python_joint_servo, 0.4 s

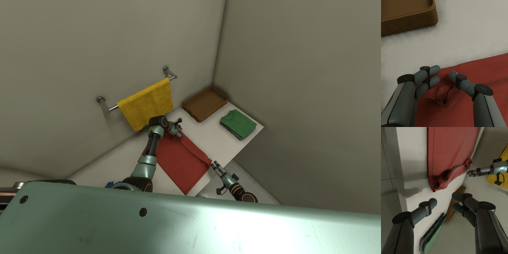R joints -41 -2 108 73 -29 -111, 337 -121 70, 75 47 -46, 17 54 82, 28, tips 0 -23 145, 12 22 146, -12 22 146. L joints 10 -6 82 17 -72 29, 551 110 62, 33 -38 -86, -84 -54 -9, 16, tips 0 17 145, 12 -16 146, -12 -16 146. Torso joints 842. Base. Head 5 57. Camera 122 6 790, 54 5 -84, 9 -100 0
right.servo_j([-0.722, -0.032, 1.888, 1.278, -0.513, -1.936])
right.gripper.move(0.028)
right.move_thumb(0.000, -0.023, 0.145)
right.move_index(0.012, 0.022, 0.146)
right.move_middle(-0.012, 0.022, 0.146)
left.servo_j([0.174, -0.100, 1.436, 0.303, -1.261, 0.501])
left.gripper.move(0.016)
left.move_thumb(0.000, 0.017, 0.145)
left.move_index(0.012, -0.016, 0.146)
left.move_middle(-0.012, -0.016, 0.146)
torso.move(0.842)
base.move(0.000, 0.000, 0.000)
head.move(0.087, 0.995)

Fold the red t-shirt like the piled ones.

right.servo_j([-0.722, -0.031, 1.887, 1.278, -0.514, -1.936])
right.move_thumb(0.000, -0.023, 0.146)
left.servo_j([0.206, -0.122, 1.327, 0.243, -1.203, 0.474])
left.gripper.move(0.017)
left.move_thumb(0.000, 0.018, 0.145)
left.move_index(0.012, -0.017, 0.146)
left.move_middle(-0.012, -0.017, 0.146)
